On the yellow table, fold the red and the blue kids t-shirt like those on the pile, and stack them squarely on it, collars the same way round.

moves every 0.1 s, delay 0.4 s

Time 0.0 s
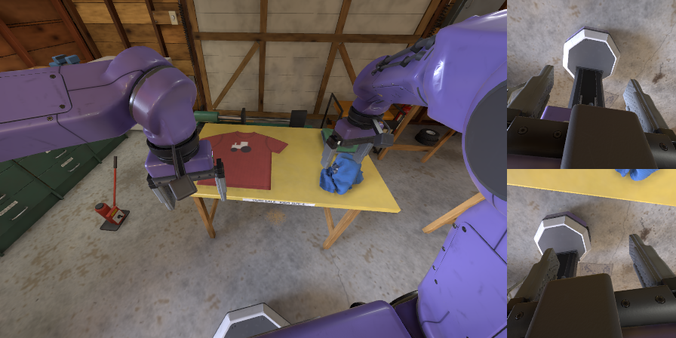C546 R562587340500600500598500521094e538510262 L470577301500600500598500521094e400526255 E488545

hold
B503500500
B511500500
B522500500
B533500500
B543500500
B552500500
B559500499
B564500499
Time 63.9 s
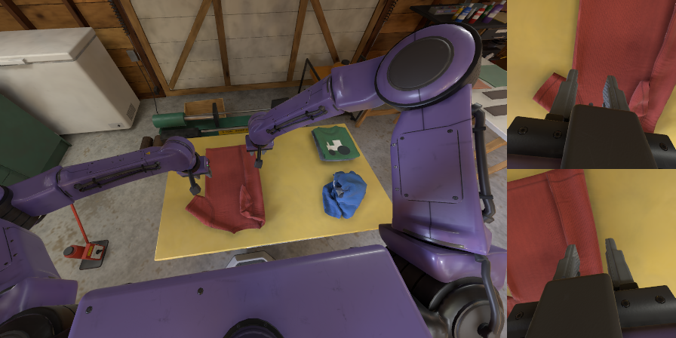C558 R503642358496594534599500513037e556533306 L451645332506596526599491511036e379579271 E492558

R499519447493500499500e488497496 L484500526500499503500
R500521453493500499495 L487500526500499503500
R500522460493500499500 L490500526500499504500
R500523466493500499500 L492500526
R500526472e483511504 L494501525500500502500
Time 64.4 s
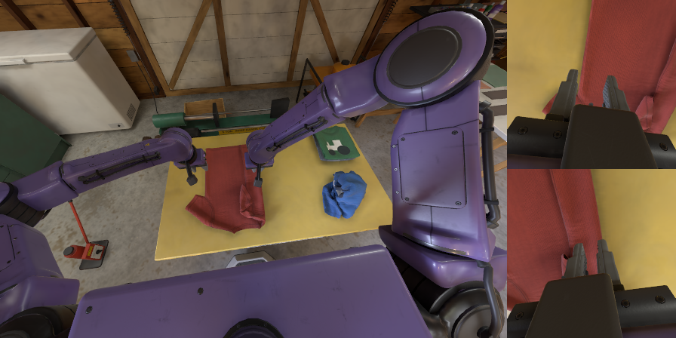C558 R502648338497596526599500513018e552530303 L445645341502597526599495512036e380579273 E492558

R500529477497500500500e476513503 L495503525500500501500
R500530482e472513501 L496505525
R499527485e472513499 L497507524
R496519490e479511499 L497507521
R491510493e486507499 L498506518
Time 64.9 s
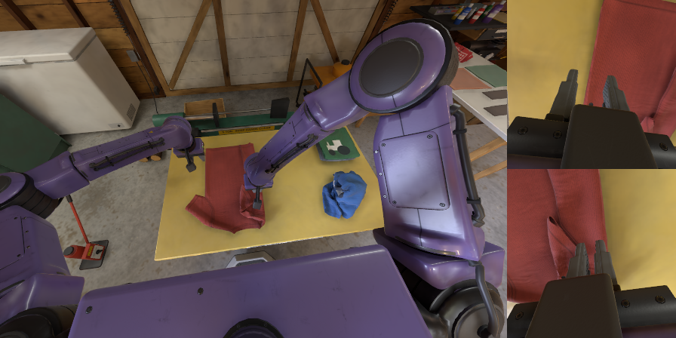C558 R502660321498598517599499513013e542532303 L440646354497597525599500513036e385578279 E492558

R484503496e491506500 L499506515500500500500
R477501495e496509504 L499507514
R472501495e499513507 L500507513499500500500
R470500495e497514506 L500506513
R472500496e497514506 L500506512
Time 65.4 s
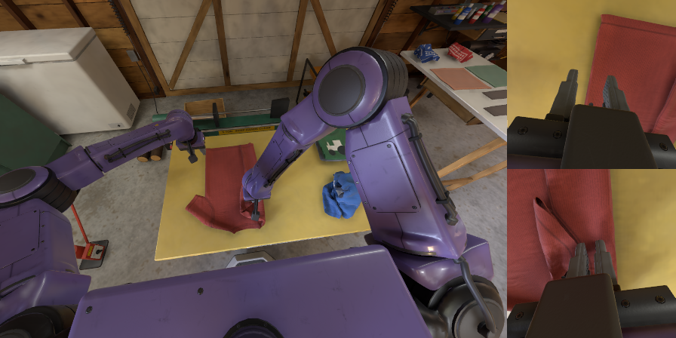C558 R500668316498599517599500513013e534537302 L439649362497597525599500513036e390580283 E492558

R474500495e498515507 L499506511
R476501495e495514505 L500506510499500500500
R476501495e492512502 L500505510
R476501495e492513502 L501505509
R475501495e496516505 L500505509
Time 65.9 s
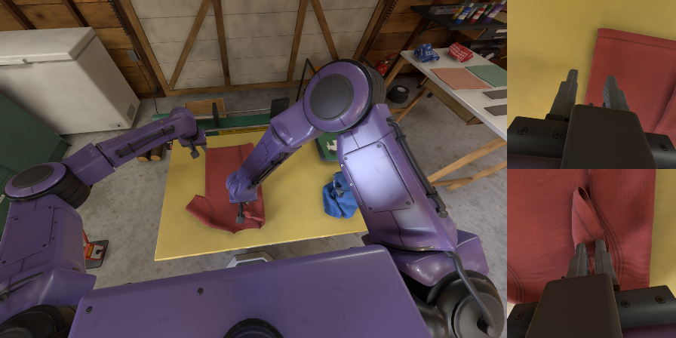C558 R487668314499599517599499513013e532543305 L439652369497597524599500513036e395582287 E492558

R473500495e498520507 L500506509500500500500
R471498497500500501509e497520506 L500507509499500500500
R467491499500500502500e496514503 L500509509
R463484501500500503507e493507499 L500510509499500500500
R460479502500499503500e490504496 L500511508
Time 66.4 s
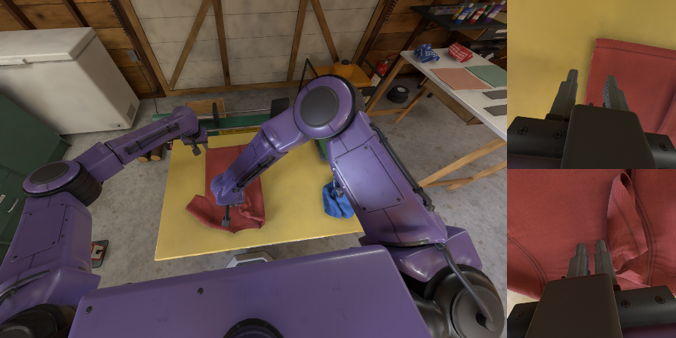C558 R477669312498599517599499512013e530548307 L439654373497597523599500513036e399584289 E492558

R458479502500499504504e490510498 L500511507499500500500
R457486500e491522501 L500510507
R457494499500500503503e490532502 L500509507499500499500
R457501499500500503500e487540500 L501508506498500499500
R456506498e484543495 L500508505
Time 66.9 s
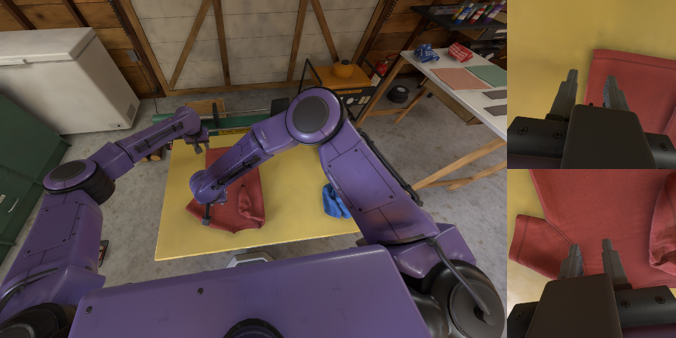C558 R458662312495599516599503513033e526555307 L439659377497598521599500513036e405587292 E492558

R456511497500499503500 L501507504498500500500
R458514496e479549485 L500506504
R471511497e486538488 L501504503499500500500
R487507499501500501503e494523494
R497501501501500501500e500505499
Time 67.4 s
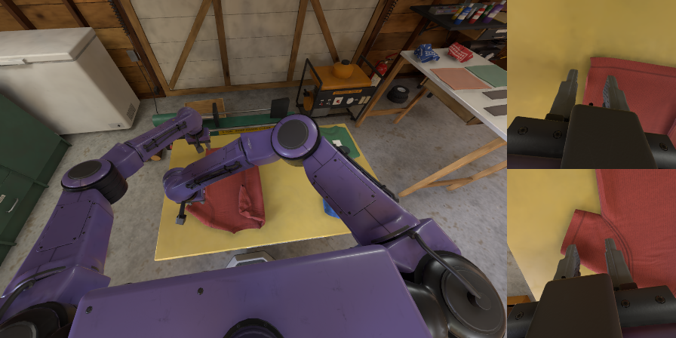C558 R439663311491598516599507513036e519572306 L439663380498598518599500513036e410589294 E492558

hold
hold
hold
hold
Re503506501
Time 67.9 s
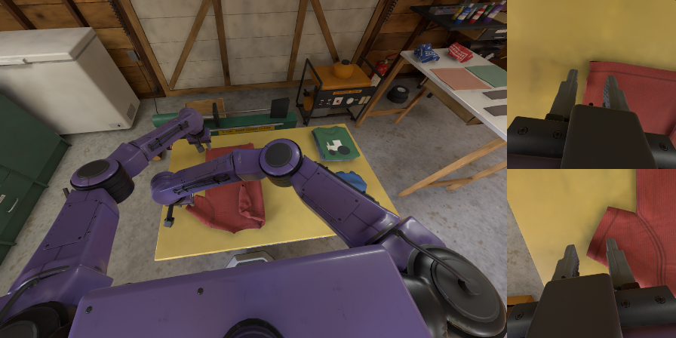C558 R431665311490598516599508514039e515582303 L439664380498598517599500513036e412590294 E492558

R500500499e506517501
Re508528500
Re509532498
Re509533496
R500504499e506529494 L500506500
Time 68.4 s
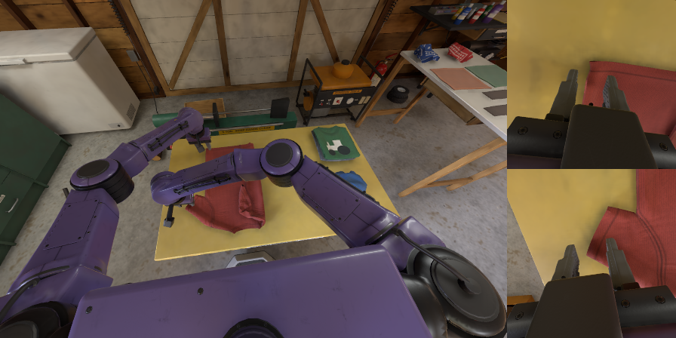C558 R431665311490598516599508514039e516582303 L439664381498598517599500513036e412590295 E492558

R500511497e502521493 L501515500
R499515495 L502521500
R499515496 L501520500
R499512498 L500514500
R500509499 L500509500
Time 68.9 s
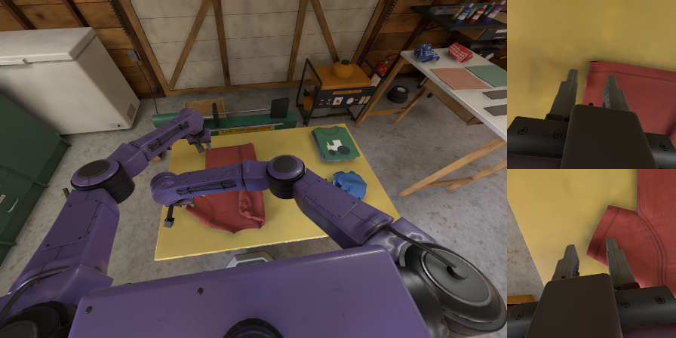C558 R431666310490598516599508514039e519596302 L439665381498598517599500513036e412590295 E492558

R500505500
hold
L500501500
hold
hold
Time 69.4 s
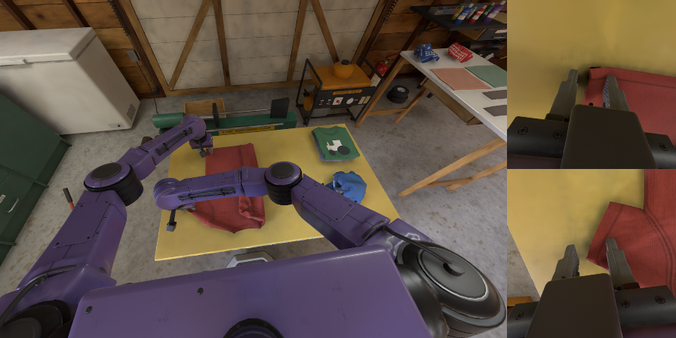C558 R431672309490598516599508514039e518600300 L440673381498598517599500513036e416593295 E492558

hold
R501503500500500501494 L501501500500500500495
R502503500500500501489 L501501500500500500490
L502501501
R502503501500500500494 L502501501500500500495
R502503501
R502503501500500500494 L502501501500500500494
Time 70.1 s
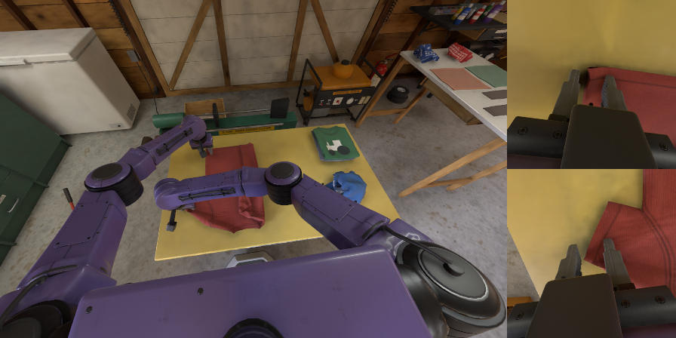C558 R431672309489598516599508514027e519600300 L440673381498598517599500513026e416594295 E492558

R503503501 L502501501
R502503501500500500495 L502501501500500500495
R503503501 L502501500
R502503501500500500495 L502501500500500500495
R503503501500500500495 L502501501500500500495
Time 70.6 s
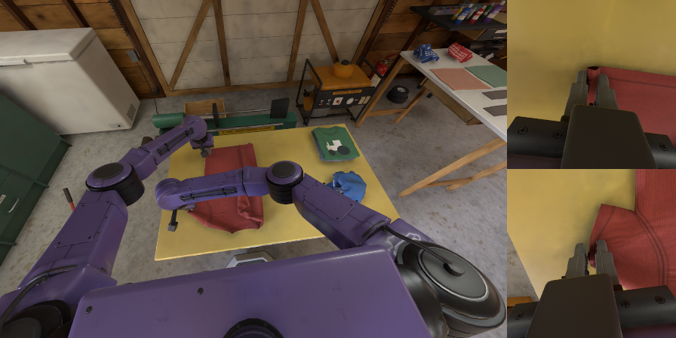C558 R432672309490598516599508514015e519600300 L441673381498598517599500513015e417594295 E492558

hold
R503503501 L502501501
R503503501
hold
hold
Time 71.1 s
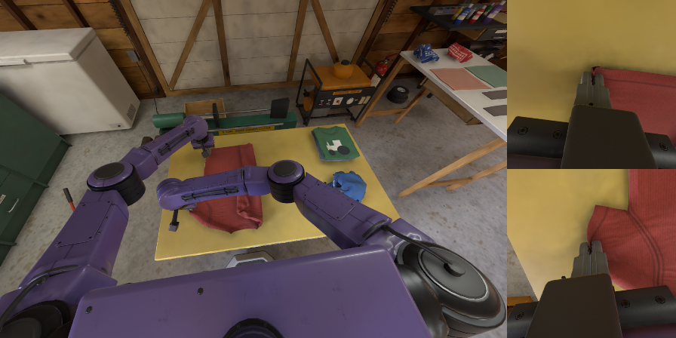C558 R433672309489598516599508514004e520600301 L442673381498598517599500513003e417594295 E492558

hold
R507491502503500501500e508499507 L503497501501500500500
R512480502506500502500 L505492501502500501500
R516470502507500504500 L506489501
R518468501507499504500 L507487501503500501500e493496499
R520469501506499503500 L508486501503500500500e494497499
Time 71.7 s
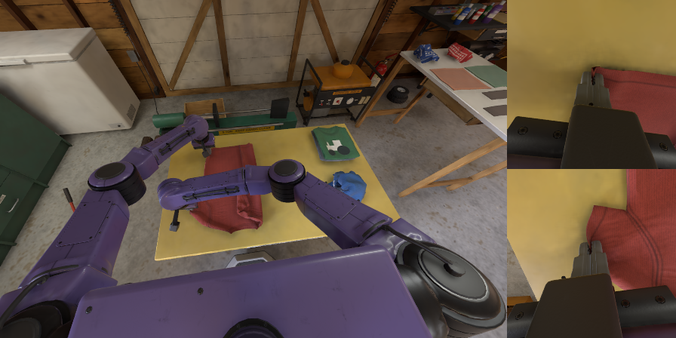C558 R433672309489598516599509514004e521600302 L442673381498598517599500513003e418594296 E492558

R521470501505499503500 L509487501503500500500
R522471502504499503500e526486514 L510487501503500500500
R524472502503499503500e528487513 L512488501
R526475503503499503500e528489511 L513488502503500501500
R527478503e530489510 L514489502503500501500
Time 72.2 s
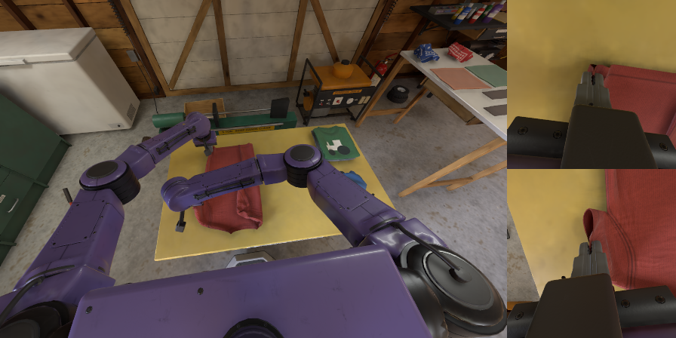C558 R441659310484595526598512516004e530594309 L445667381497598521599500513003e415592295 E492558

R529481504501499503500e534490509 L515490502503499503500
R531483504499499503500e536492507 L516491502503499505500
R533485504498499503500e539495505 L518492502503498506500
R534487504497499503500 L519492502503498506500
R534492504497499503500 L518495502503498506500
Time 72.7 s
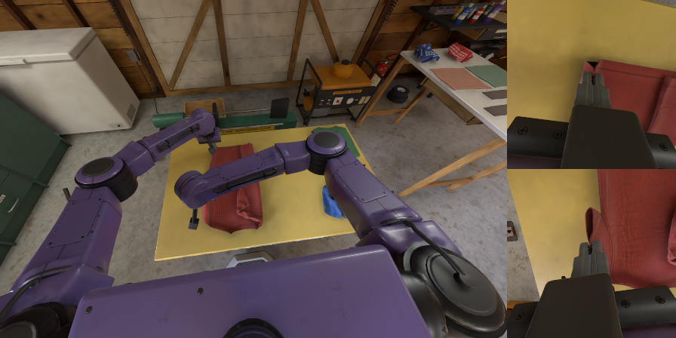C558 R452647311479593530597516518004e543588315 L451662382496597526599500513003e415589296 E492558

R532497504496499503500 L518497502503499506500
R531504504496499503500e541508494 L517500503503499506500
R531510504495499504500 L517503503503499505500
R531516504495499504500 L517505502503498505500
R531520504495499504500 L516506502503498505500
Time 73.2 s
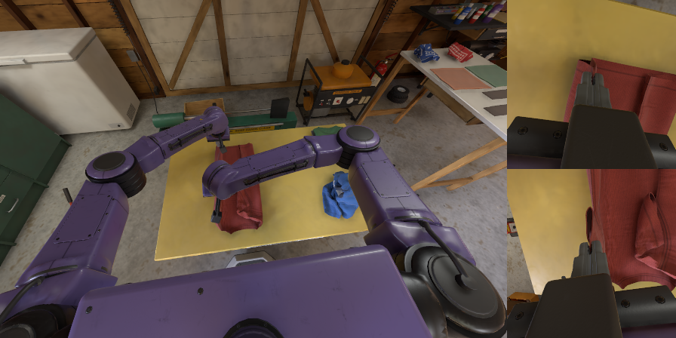C558 R467642313473592527596522519004e562585317 L459659383487594530598509516003e421587298 E492558

R530522503495499503500 L515507502503498505500
R529522503495499503500e537513482 L515508502502498504500
R528522503496499504500 L514509501502499504500
R527521503497499505500 L514509501502499504500
R527521503498499505500 L513510501503499503500
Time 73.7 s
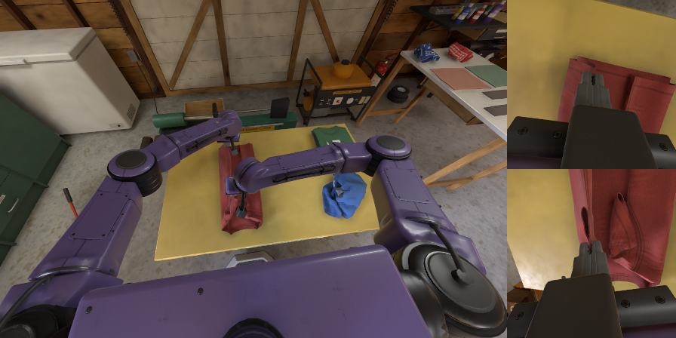C558 R481648315467592520594530519004e581589313 L466660384478592534597516519003e431587299 E492558

R526522503499498506500 L513510501503499503500
R526524503499499506500 L512512501503499503500
R524523503500499505500 L511512501502499503500
R517515502500499503500 L508508501502499502500
hold
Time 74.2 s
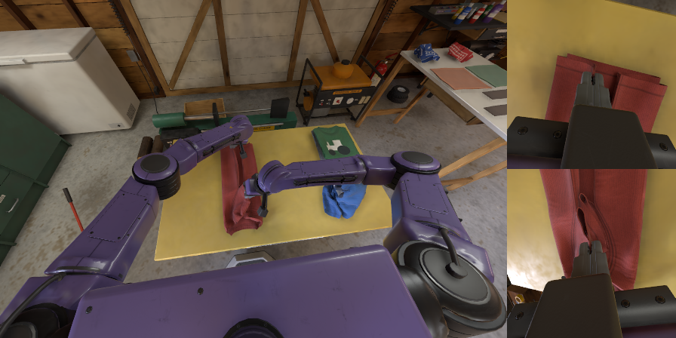C558 R494657316460591514591537519004e597594304 L473665385472589536595521522003e442590299 E492558

hold
L498500500
hold
R500500500
hold
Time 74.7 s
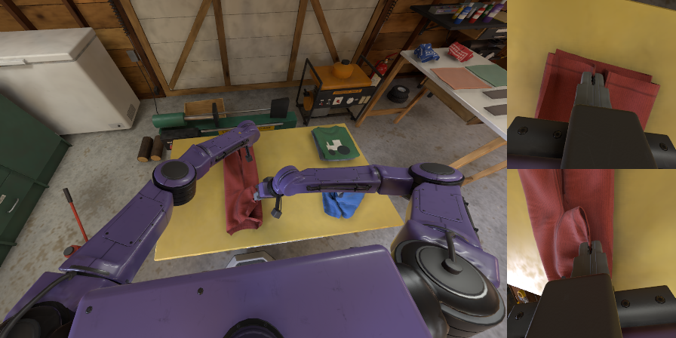C558 R502664317455588513588542520004e606595296 L476668385469587539594523524003e451593297 E492558

R497502499500500501500 L498501500
R493503499500500502500 L497501500
R491505498 L496502500
R490504499499500502500e495508501 L496502499
R491505499 L496502499
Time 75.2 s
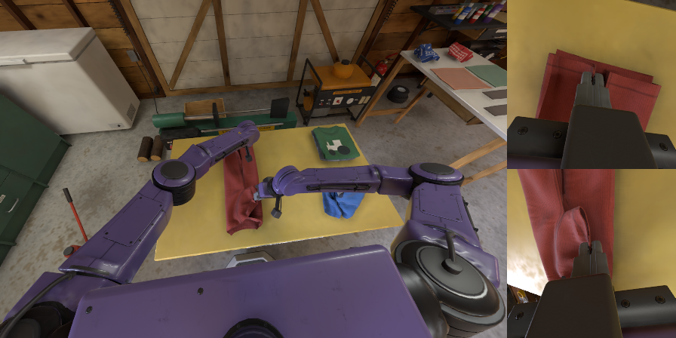C558 R501665317455588513588542520004e606595296 L476668385469587539594523524003e451593297 E492558

R491504499500500502500 L496502499
hold
hold
hold
R500500500
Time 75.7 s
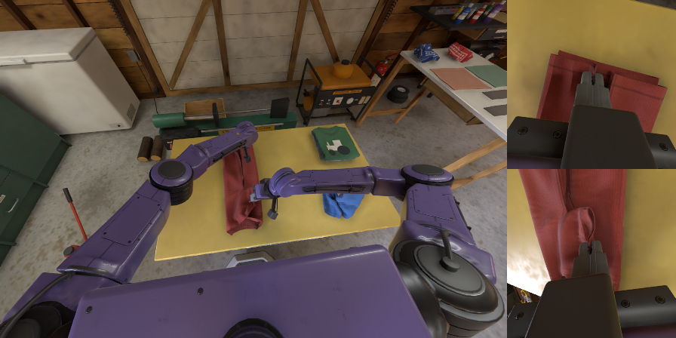C558 R498667317452587512587545520004e604597297 L475669385469587539594523524003e450593297 E492558

hold
R500500500500499500518 L499500500500500500519
hold
R500500500500500500500
hold
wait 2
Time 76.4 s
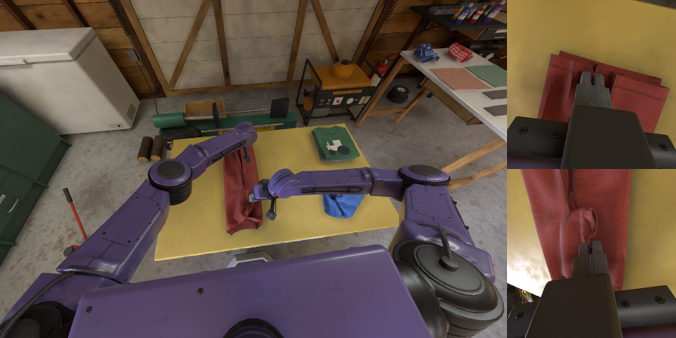C558 R497667316452587512587546520012e604598297 L474670385469587539594523524017e449593297 E492558

R501498500 L501497499
R509487501 L505486496503501498500e477492505
R517475502500499499500 L509474492505503496500e461484508
R521471502500496497500 L509469486502507496500
R519475500500492493500 L505471481497511497500
R516480500500489491500 L501475477493514498500
R515483500500487490500 L498477475491515499500
